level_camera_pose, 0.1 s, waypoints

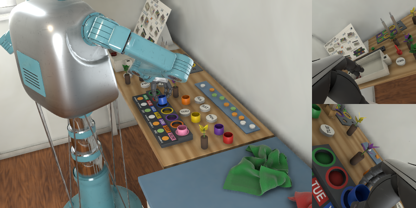R -46 914 1565, 3 100 -4, 83 0 56, 35, tips 15 21 124, 21 70 125, 4 72 125. L -460 707 1916, 0 100 0, -72 0 -69, 96, tips 15 12 123, 21 -106 124, 4 -106 125. Base. Camera 983, -4 52 85, 100 8 0
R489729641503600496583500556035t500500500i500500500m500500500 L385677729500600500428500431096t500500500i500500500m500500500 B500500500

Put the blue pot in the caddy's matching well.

R489729641496600504583501556021t500507499i499496500m501497499 B500500501
